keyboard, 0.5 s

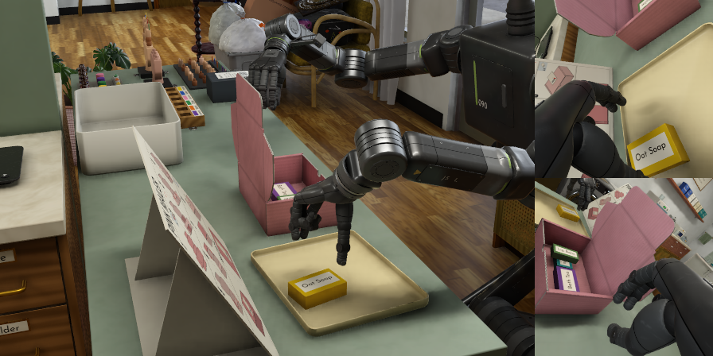R -5 466 1547, -11 93 -36, -26 -37 -89, 25, tips 15 27 124, 24 66 126, 6 67 125, -10 40 67, -21 39 59. L 73 545 993, -17 98 -10, 59 1 -81, 92, tips 15 7 124, 24 -101 125, 6 -100 125, -10 -40 66, -21 -39 59. Base. Camera 636, -1 39 92, 100 3 0

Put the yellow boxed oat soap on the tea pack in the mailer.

L> a2 f3 s9 e3 x1
